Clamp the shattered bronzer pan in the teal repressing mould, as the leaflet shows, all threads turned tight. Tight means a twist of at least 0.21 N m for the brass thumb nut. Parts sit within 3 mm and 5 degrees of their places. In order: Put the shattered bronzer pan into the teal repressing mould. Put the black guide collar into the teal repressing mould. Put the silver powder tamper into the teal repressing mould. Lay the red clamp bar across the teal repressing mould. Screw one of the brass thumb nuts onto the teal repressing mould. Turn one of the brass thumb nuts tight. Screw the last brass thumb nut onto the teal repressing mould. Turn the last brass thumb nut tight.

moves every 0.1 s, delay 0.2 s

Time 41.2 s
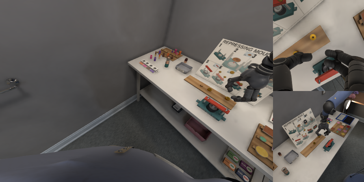C551 R647614334499600500505500400034t500471658i515527661m485527660e676482239

R510527505501479499500
R502525501501488499500
R499517499501493499500
R498507499
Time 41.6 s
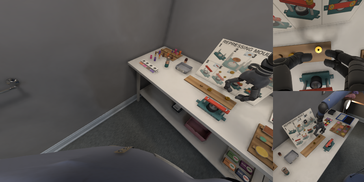C551 R657622340499600499548500412034t500471658i515527661m485527660e675483244

hold
hold
hold
hold
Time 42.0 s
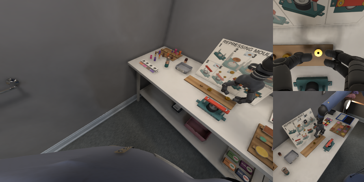C551 R657627339500600500554500416034t500471658i515527661m485527660e676484246

hold
R498498500
Re503506501
hold
R499499499
hold
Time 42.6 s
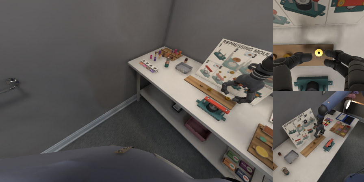C551 R657627340500600500553500415034t500471658i515527661m485527660e676485246

R499505499
R500513500
R500516500
R500514500500500500500
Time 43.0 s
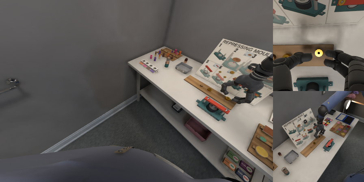C551 R657629340500600500553500415034t500471658i515527661m485527660e677486246

R499508500
hold
hold
hold
